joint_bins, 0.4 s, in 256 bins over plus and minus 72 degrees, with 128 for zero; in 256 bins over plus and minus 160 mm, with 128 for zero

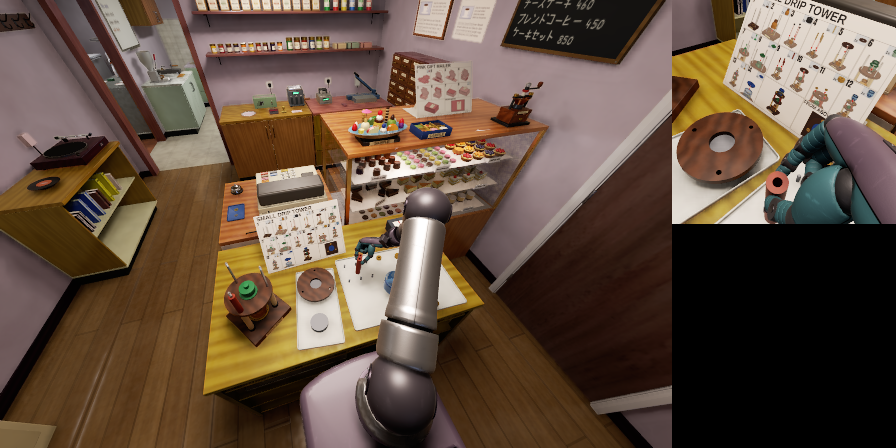R joints 35 65 0 79 59 58 -93, 547 -147 199, -21 45 -87, 91 42 0, 7, tips 15 30 124, 16 61 125, 7 44 65, -9 41 58, -21 40 52. Torso joints 910. Base. Camera 22 127 979, 68 -22 -70, -30 -95 0

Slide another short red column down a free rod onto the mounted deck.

116 112 131 135 123 129 140 0 128 128 128 128 128 128 128 128 128 128 129 127 128 128 128 128 128 128 128
